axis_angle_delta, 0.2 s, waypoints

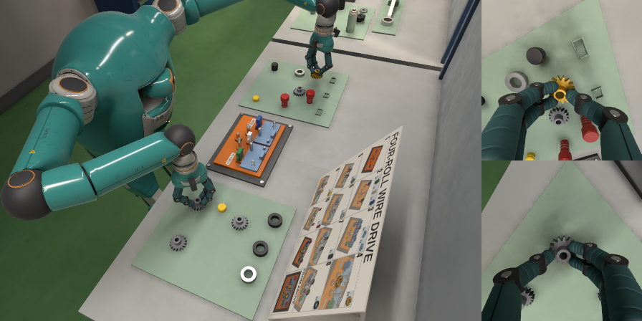R 407 -259 27, 0 0 -100, 71 71 0, 19, tips 0 -18 146, 12 17 147, -12 17 146. L 562 382 62, -1 0 -100, 88 -48 -1, 9, tips 0 14 144, 12 -13 146, -12 -12 146. Base. Camera 768 -661 786, -31 57 -76, 91 41 -6

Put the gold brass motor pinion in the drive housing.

right position: 0.0 0.0 0.0; gripper: 1.9; thumb: 0.0 0.0 0.0; index: 0.0 0.1 0.0; middle: 0.0 0.0 0.0
left position: -1.2 -3.3 3.5; rotation: 0.00 0.11 -0.99 0.5; gripper: 0.0; thumb: 0.0 -0.9 -0.3; index: 0.0 0.7 -0.2; middle: 0.0 0.7 -0.2
base: 0.0 0.0 0.0
